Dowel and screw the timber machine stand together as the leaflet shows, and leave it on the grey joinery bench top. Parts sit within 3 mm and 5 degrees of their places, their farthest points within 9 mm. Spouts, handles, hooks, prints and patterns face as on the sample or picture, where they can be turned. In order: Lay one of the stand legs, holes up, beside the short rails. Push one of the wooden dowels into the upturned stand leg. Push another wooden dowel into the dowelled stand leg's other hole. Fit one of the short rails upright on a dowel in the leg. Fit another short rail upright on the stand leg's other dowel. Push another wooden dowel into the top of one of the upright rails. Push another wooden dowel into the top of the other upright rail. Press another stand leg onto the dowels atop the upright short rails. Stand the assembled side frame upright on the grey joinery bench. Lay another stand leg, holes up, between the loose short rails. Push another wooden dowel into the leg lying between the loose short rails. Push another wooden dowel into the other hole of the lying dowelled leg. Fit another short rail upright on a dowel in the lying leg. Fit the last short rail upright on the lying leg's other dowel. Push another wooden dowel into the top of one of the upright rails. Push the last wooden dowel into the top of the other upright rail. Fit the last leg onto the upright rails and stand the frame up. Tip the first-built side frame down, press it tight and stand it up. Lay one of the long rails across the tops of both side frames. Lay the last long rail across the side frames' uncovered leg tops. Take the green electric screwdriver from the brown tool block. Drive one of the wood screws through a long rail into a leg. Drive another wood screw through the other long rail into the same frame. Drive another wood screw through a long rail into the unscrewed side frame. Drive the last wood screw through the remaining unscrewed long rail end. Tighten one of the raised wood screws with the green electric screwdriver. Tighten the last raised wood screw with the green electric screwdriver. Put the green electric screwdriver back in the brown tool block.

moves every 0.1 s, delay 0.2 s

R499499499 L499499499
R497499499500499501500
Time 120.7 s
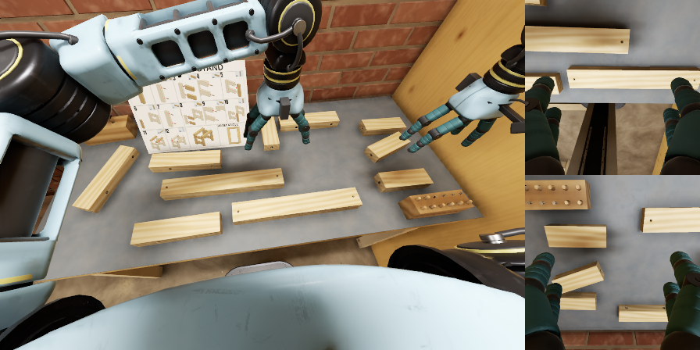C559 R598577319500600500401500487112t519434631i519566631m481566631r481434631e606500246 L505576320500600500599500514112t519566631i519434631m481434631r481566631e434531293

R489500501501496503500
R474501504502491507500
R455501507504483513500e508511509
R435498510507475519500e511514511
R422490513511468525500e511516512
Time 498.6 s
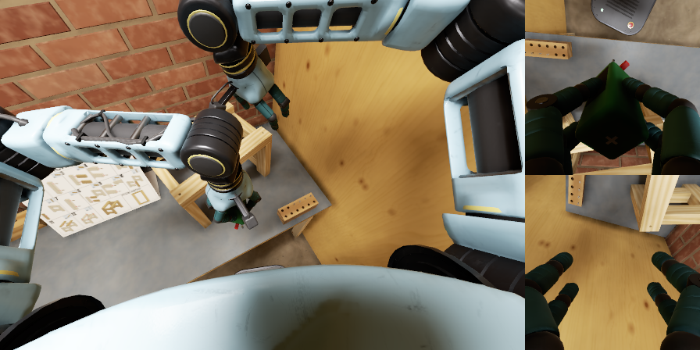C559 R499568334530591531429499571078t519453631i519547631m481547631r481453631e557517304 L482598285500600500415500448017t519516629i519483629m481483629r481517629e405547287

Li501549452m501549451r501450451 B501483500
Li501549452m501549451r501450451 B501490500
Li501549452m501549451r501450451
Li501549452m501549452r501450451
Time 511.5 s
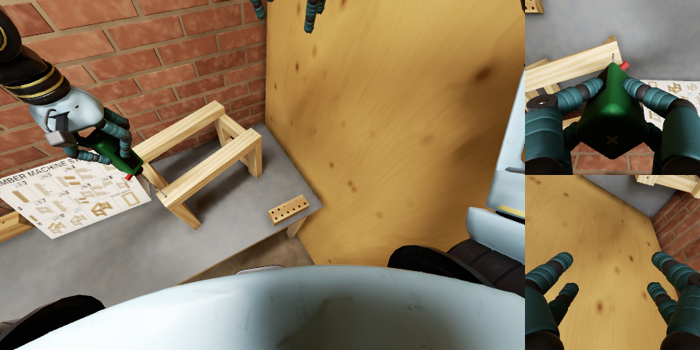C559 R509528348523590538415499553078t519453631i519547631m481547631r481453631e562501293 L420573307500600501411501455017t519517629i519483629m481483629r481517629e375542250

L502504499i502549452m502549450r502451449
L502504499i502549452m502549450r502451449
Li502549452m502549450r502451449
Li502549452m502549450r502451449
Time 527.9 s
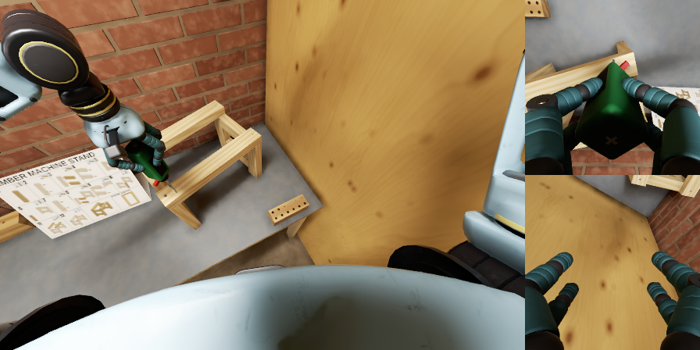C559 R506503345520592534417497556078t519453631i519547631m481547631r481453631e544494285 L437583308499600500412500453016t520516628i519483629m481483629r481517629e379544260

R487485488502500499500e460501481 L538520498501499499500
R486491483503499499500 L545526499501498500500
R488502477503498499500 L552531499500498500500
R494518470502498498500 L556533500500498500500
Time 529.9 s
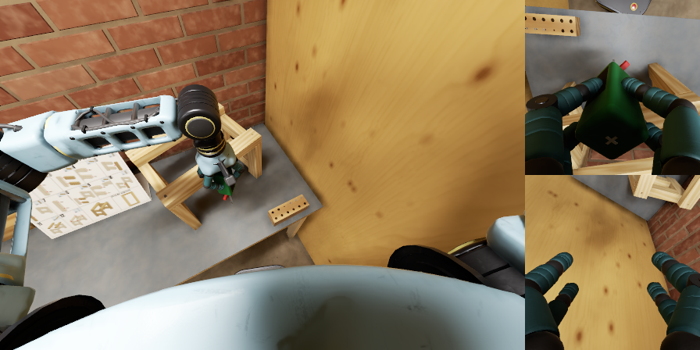C559 R500507329523590538415499553078t519453631i519547631m481547631r481453631e549485271 L472605308500600501414500449016t520516628i519483629m481483629r481517629e400551283

hold
R501500498 B500500497
B500499485
B500498468
B500497452
B501496440
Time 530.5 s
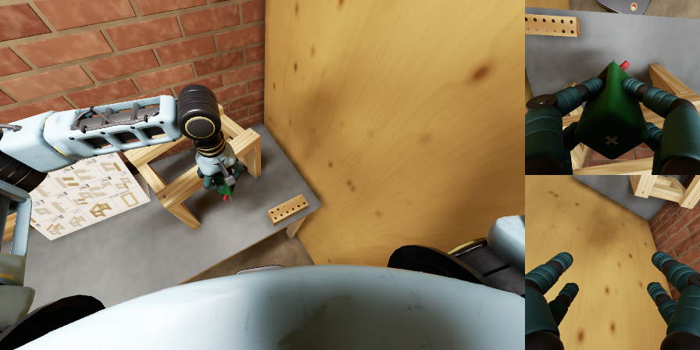C559 R500507329523589538415499553078t519453631i519547631m481547631r481453631e551485270 L472605308500600501414501449016t520516628i519483629m481483629r481517629e402551284

B501495433
B500495432
B500496436
L500498497500500500500 B500497446
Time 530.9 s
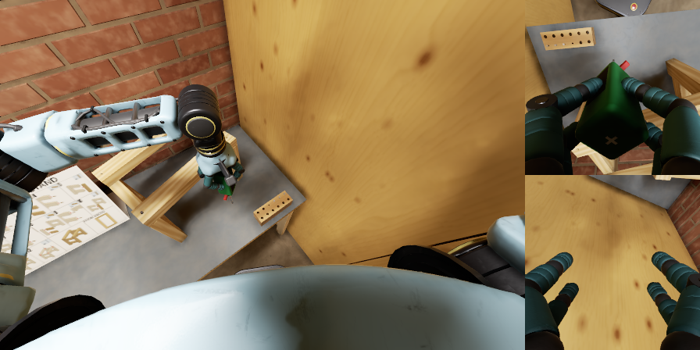C559 R500507329523590538415499553078t519453631i519547631m481547631r481453631e551484269 L472605308500600501414500449016t520516628i519483629m481483629r481517629e402551285

B500497459
B500498476
hold
hold
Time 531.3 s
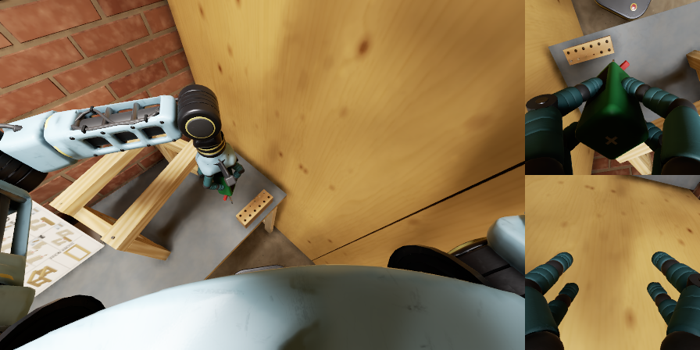C559 R500507329523590538415499553078t519453631i519547631m481547631r481453631e549484270 L472605308500600501414500449016t520516628i519483629m481483629r481517629e400551283

hold
hold
hold
hold
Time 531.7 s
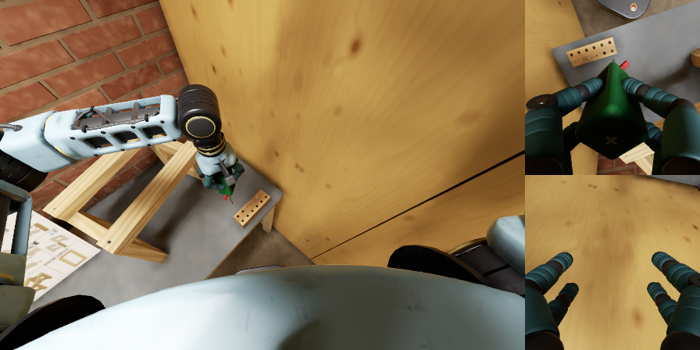C559 R500507329523590538415499553078t519453631i519547631m481547631r481453631e549484271 L472605308500600501414500449016t520516628i519483629m481483629r481517629e400551283

L506508505500498500500
L510520512500496499500
L516534520500493499500
L519543526500491498500
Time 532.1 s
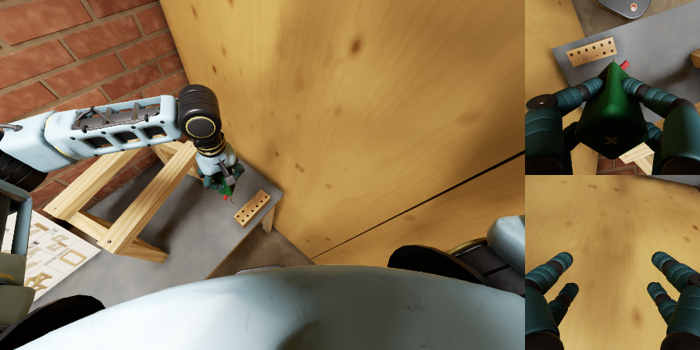C559 R500507329523590538415499553078t519453631i519547631m481547631r481453631e549485271 L472606309500600501414500448016t520516628i519483629m481483629r481517629e401553284

L522549528500489498500
L523551528500488499500
L523552525501487500500
L521551522501487501500e535521508
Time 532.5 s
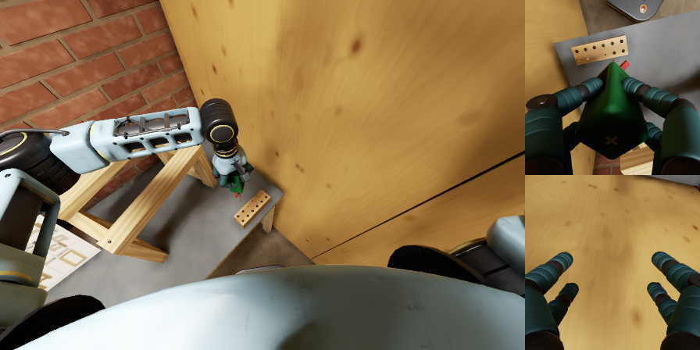C559 R500507329523590538415499553078t519453631i519547631m481547631r481453631e549485271 L478619317502600500419501441016t520516628i519483629m481483629r481517629e408558286

L516545516502489501500
L511535510502491501500
L506521504
hold
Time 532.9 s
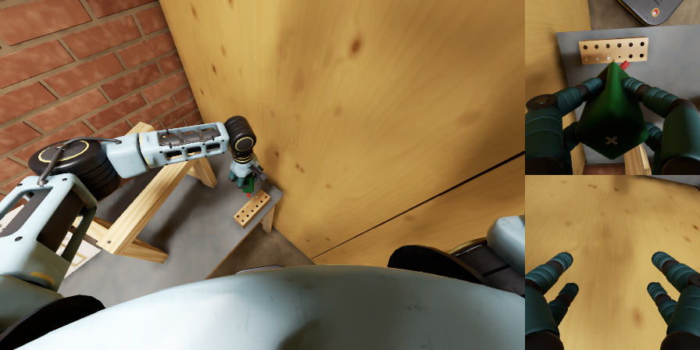C559 R500507329523590538415499553078t519453631i519547631m481547631r481453631e549484270 L485639326500600500430500428016t520516628i519483629m481483629r481517629e421568289

hold
hold
hold
hold
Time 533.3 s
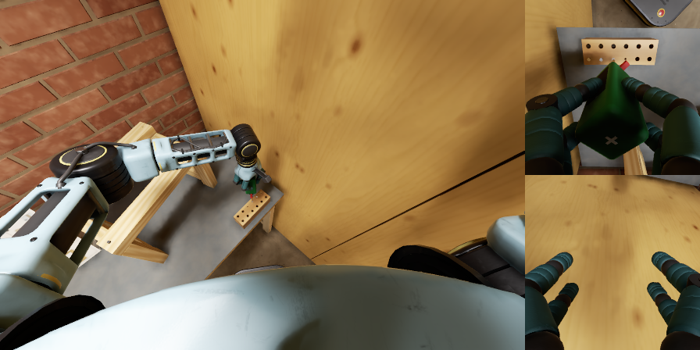C559 R500507329523590538415499553078t519453631i519547631m481547631r481453631e549484271 L486643327500600501433501426016t520516628i519483629m481483629r481517629e422569289

hold
L500498499
L499498499
hold
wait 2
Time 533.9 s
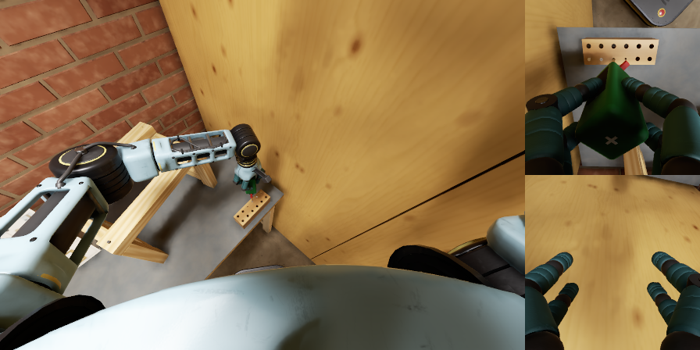C559 R500507329523590538415499553078t519453631i519547631m481547631r481453631e549484271 L486643327500600501432501426016t520516628i519483629m481483629r481517629e422569289

L500502499500500501500
L500505499501501501500
L500506498
L500506498
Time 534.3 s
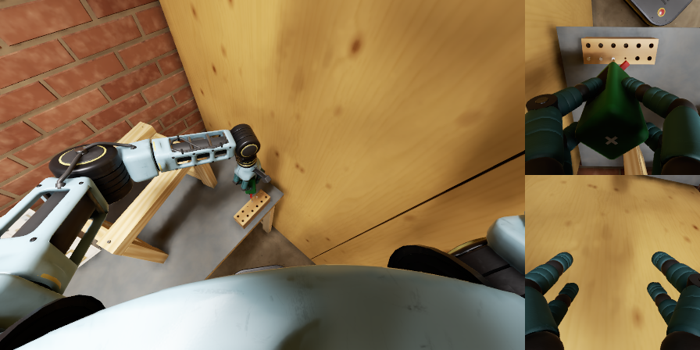C559 R500507329523590538415499553078t519453631i519547631m481547631r481453631e549484271 L486644327500600501432501426016t520516628i519483629m481483629r481517629e422569289

L500505498
L500505499
L500504499
hold
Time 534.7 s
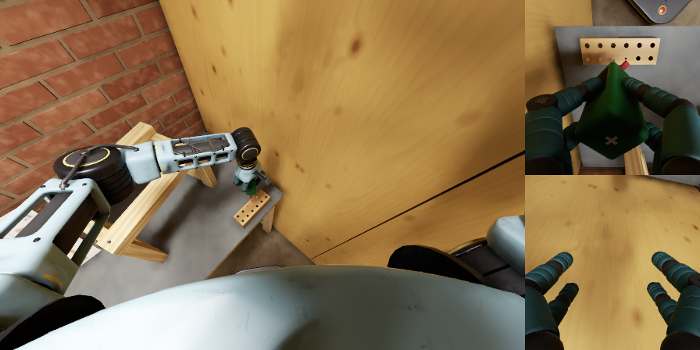C559 R500507329523590538415499553078t519453631i519547631m481547631r481453631e549484271 L486646327500600502432501427016t520516628i519483629m481483629r481517629e423570289

hold
L500502499
L500493499
L500484499
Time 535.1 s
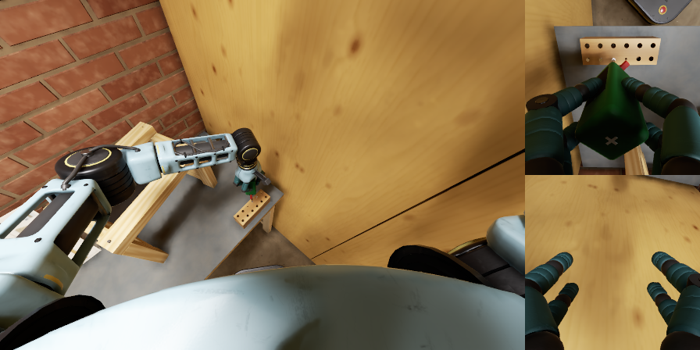C559 R500507329523590538415499553078t519453631i519547631m481547631r481453631e549485271 L486646327500600502432501427016t520516628i519483629m481483629r481517629e423571289

L500476499
L500474498
L501481498
hold
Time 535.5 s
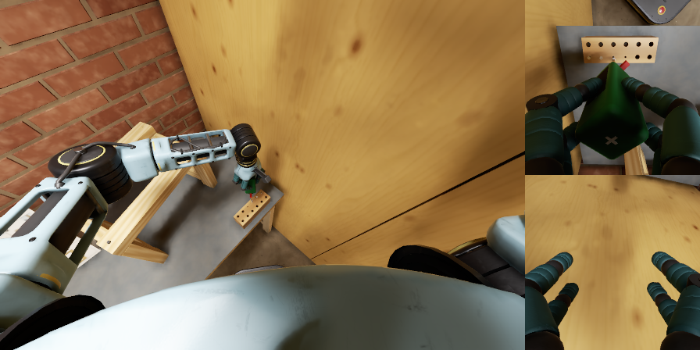C559 R500507329523590538415499553078t519453631i519547631m481547631r481453631e549484270 L486640327500600502432501427016t520516628i519483629m481483629r481517629e421568289

hold
hold
hold
hold
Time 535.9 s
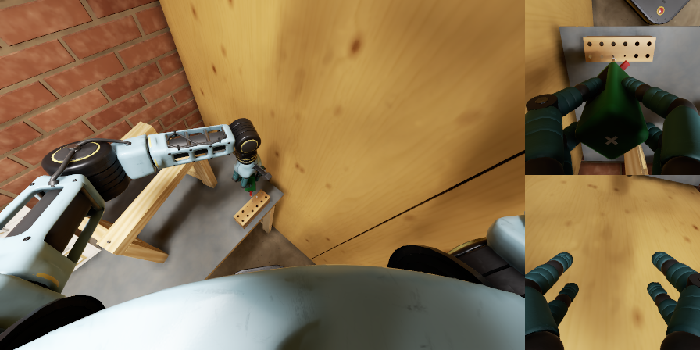C559 R500507329523590538415499553078t519453631i519547631m481547631r481453631e549484271 L486638327500600502432501427016t520516628i519483629m481483629r481517629e421567289

L500487498
L500475498
L498466498
L494464498e491482502
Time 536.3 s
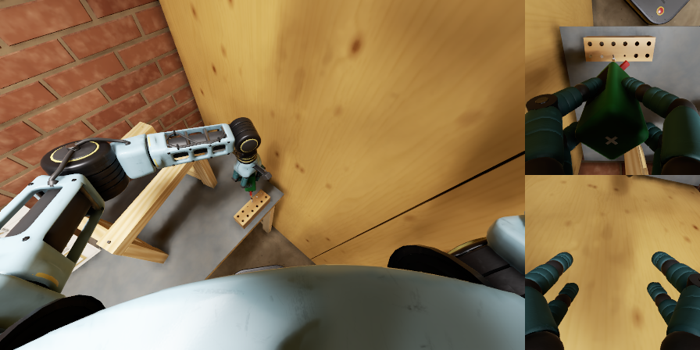C559 R500507329523590538415499553078t519453631i519547631m481547631r481453631e549484270 L486636327500600502432501427016t520516628i519483629m481483629r481517629e421567289

L482461495500499500500
L470458493500497499500
L460454490499496498500
L455452489498495497500
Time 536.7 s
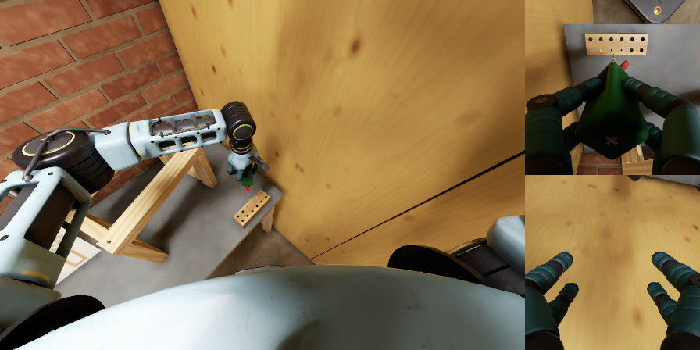C559 R500507329523590538415499553078t519453631i519547631m481547631r481453631e549484270 L481622326500600502433502426016t520516628i519483629m481483629r481517629e413560289

L453451488498495497500
L452452488498494497500
L451453488498494497500e461480472
L451453488498494497500e464482470
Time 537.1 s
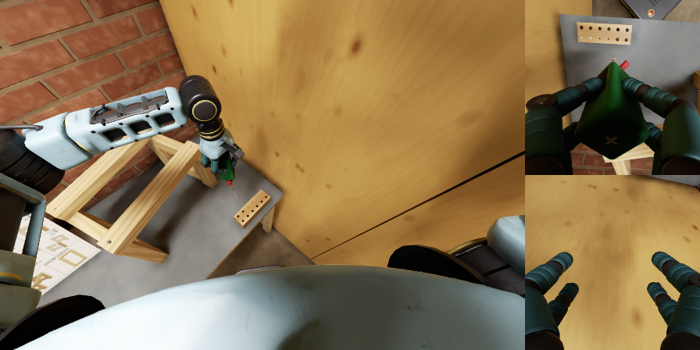C559 R500507329523590538415499553078t519453631i519547631m481547631r481453631e549484271 L466605322504600501437503422016t520516628i519483629m481483629r481517629e399553281

L451454488498494497500e466482468
L450454488498494498500e470485467
L449455488498494498500e474484467
L448456488498494498500
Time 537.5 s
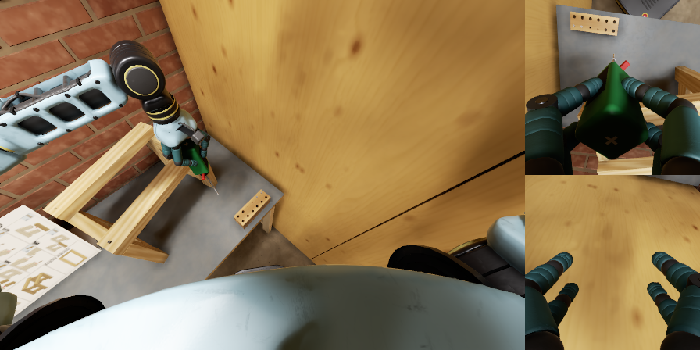C559 R500507329523590538415499553078t519453631i519547631m481547631r481453631e549484271 L450592319508600500443505418016t520516628i519483629m481483629r481517629e389549273

L448458488498493498500
L447458487499493498500
L446460487499493499500
L445462487499493500500
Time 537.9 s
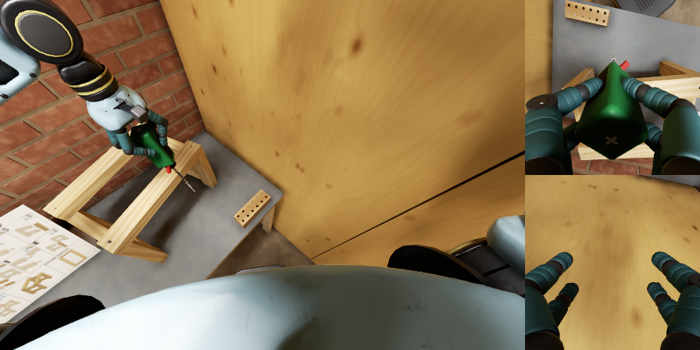C559 R500507329523590538415499553078t519453631i519547631m481547631r481453631e549484271 L430575315511599499450505413016t520516628i519483629m481483629r481517629e378543258

L444464487499493500500
L443466487499493500500
L442468486498493500500e494489478
L441471486498493501500e495482475
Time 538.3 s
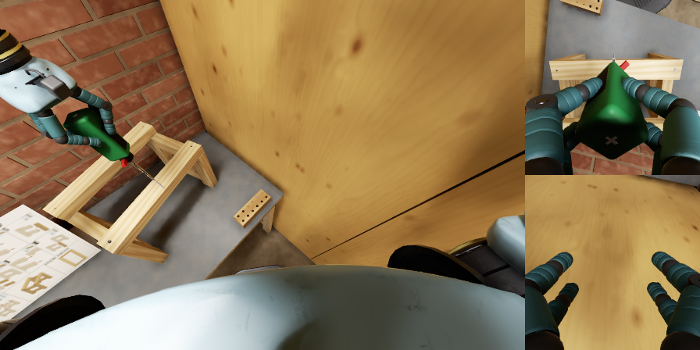C559 R500507329523590538415499553078t519453631i519547631m481547631r481453631e550485271 L410562311512599499457505410016t520516628i519483629m481483629r481517629e374541248

L439475486499493502500e497476474
L438478486500493502500e499474474
L436483486500493503500e500479477
L435488486500493503500e501483482
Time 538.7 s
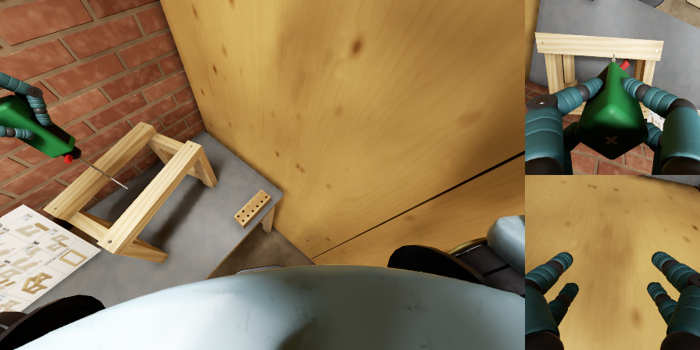C559 R500507329523590538415499553078t519453631i519547631m481547631r481453631e550484271 L389554306512599499465503406016t520516628i519483629m481483629r481517629e373534239

L434495486500493504500e501489487
L435501486500494505500e500496492
L436509486501495506500e499502493
L438517487501496507500
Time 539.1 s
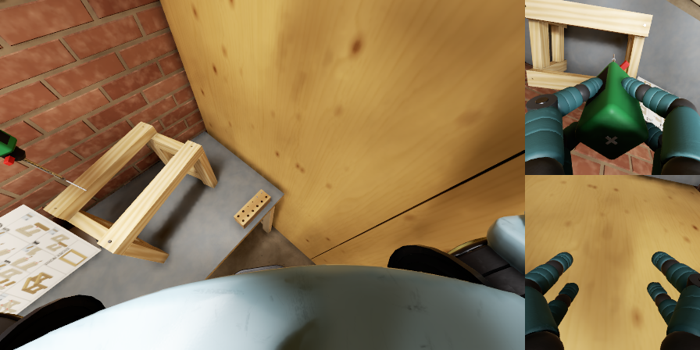C559 R500507329523590538415499553078t519453631i519547631m481547631r481453631e550485271 L366552302509600500472502404016t520516628i519483629m481483629r481517629e373530234

L443526488501496507500
L449533489501496507500
L462534491501497506500
L475530494501498505500
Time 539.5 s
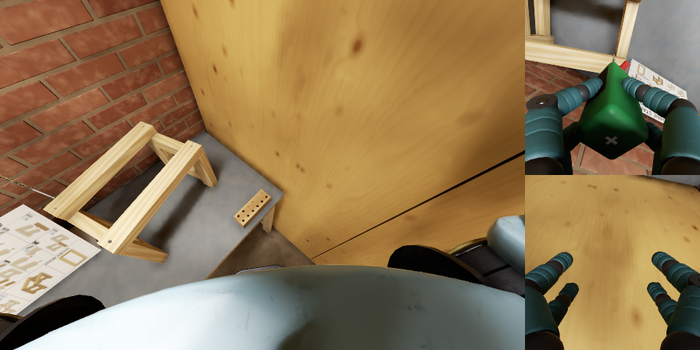C559 R500507329523590538415499553078t519453631i519547631m481547631r481453631e550485271 L347559299504600501476502403016t520516628i519483629m481483629r481517629e373532233

L489519496500499504500
hold
L501501498
hold
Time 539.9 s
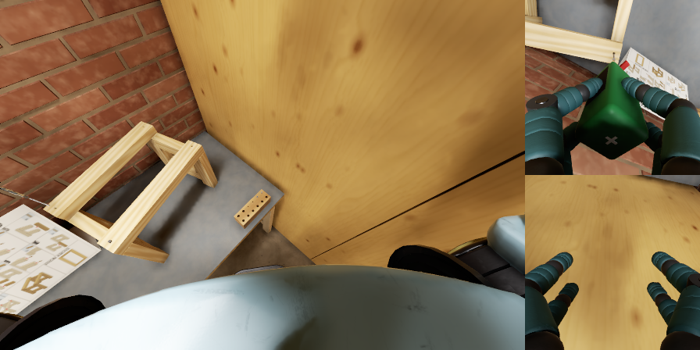C559 R500507329523590538415499553078t519453631i519547631m481547631r481453631e551485271 L338569297498600502478501402016t520516628i519483629m481483629r481517629e372537231

hold
hold
hold
hold
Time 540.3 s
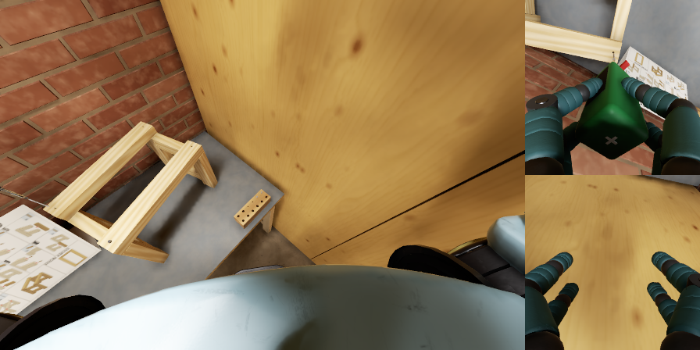C559 R500507329523590538415499553078t519453631i519547631m481547631r481453631e550485271 L338569297498600502478501402016t520516628i519483629m481483629r481517629e372537230

L503497498
hold
hold
hold
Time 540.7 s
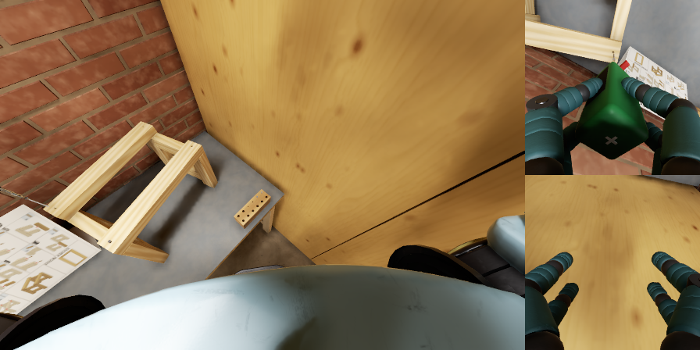C559 R500507329523590538415499553078t519453631i519547631m481547631r481453631e550485271 L338569297498600502478501402016t520516628i519483629m481483629r481517629e372537230

hold
L502502499
L501505499
L501508499501500499500
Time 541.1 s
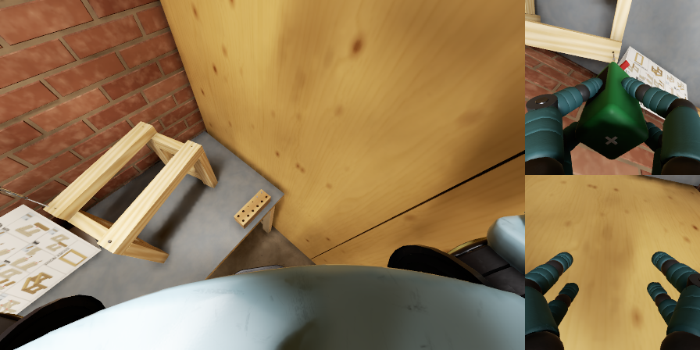C559 R500507329523590538415499553078t519453631i519547631m481547631r481453631e550485271 L338569297498600502478501402016t520516628i519483629m481483629r481517629e372537230

L501507499
L502506499
L502505499
L502505499
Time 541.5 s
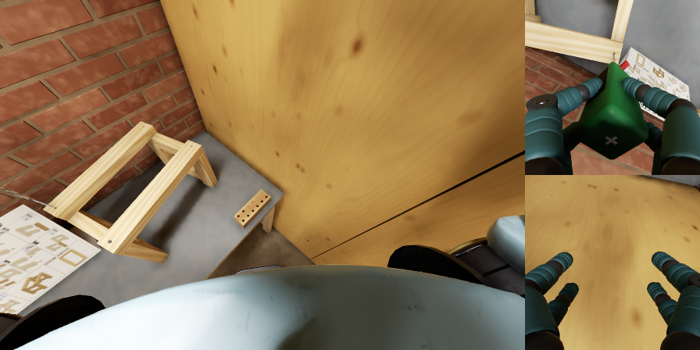C559 R500507329523590538415499553078t519453631i519547631m481547631r481453631e550485271 L338572297499600502478502402016t520516628i519483629m481483629r481517629e371538230

L502504499
L502504499
L502504498
hold
